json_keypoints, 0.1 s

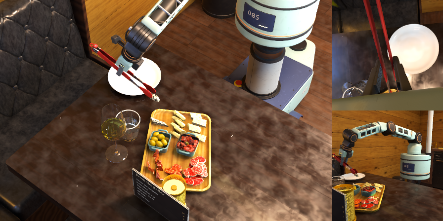R 805 -179 125, 4 -42 -91, -99 -11 1, 22. Camera 1748 751 1475, -51 -39 -76, -61 79 0
{"arm": {"points": [800.2, -128.0, 233.8, 825.6, -176.3, 124.9, 783.8, -180.8, 125.2]}}

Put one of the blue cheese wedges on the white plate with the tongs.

{"arm": {"points": [781.6, -186.5, 234.5, 800.8, -236.1, 125.4, 764.8, -237.2, 125.5]}}
